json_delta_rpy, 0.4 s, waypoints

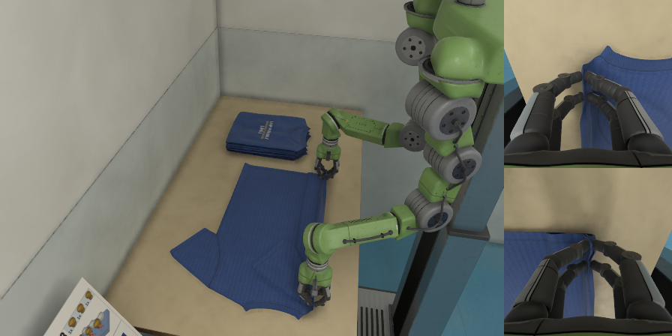R 297 -300 40, 1 0 -100, -100 0 -1, 0, tips 18 -3 147, 18 12 146, -18 9 146, -18 -7 146. L 301 302 39, 1 0 -100, 100 0 1, 0, tips 18 1 147, 18 -15 147, -18 -11 147, -18 5 146. Base. Camera 331 1113 1130, 15 -78 -61, -98 -19 1

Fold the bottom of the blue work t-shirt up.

{"right": {"position": {"x": -2.5, "y": -0.3, "z": -2.0}, "rotation": {"roll": 0.2, "pitch": 0.9, "yaw": 0.0}, "thumb": {"thumb_x": 0.2, "thumb_y": 28.2, "thumb_z": -18.6}, "index": {"index_x": 0.0, "index_y": -38.5, "index_z": -24.4}, "middle": {"middle_x": 0.0, "middle_y": -37.3, "middle_z": -25.4}, "ring": {"ring_x": 0.0, "ring_y": 37.1, "ring_z": -26.2}}, "left": {"position": {"x": -2.8, "y": -0.2, "z": -1.9}, "rotation": {"roll": 0.2, "pitch": 0.8, "yaw": 0.0}, "thumb": {"thumb_x": 0.0, "thumb_y": -26.1, "thumb_z": -18.4}, "index": {"index_x": 0.0, "index_y": 39.5, "index_z": -24.7}, "middle": {"middle_x": 0.0, "middle_y": 38.4, "middle_z": -25.2}, "ring": {"ring_x": 0.0, "ring_y": -35.7, "ring_z": -25.9}}, "base": {"forward": -0.1, "left": 0.1, "turn_left": 0.0}}
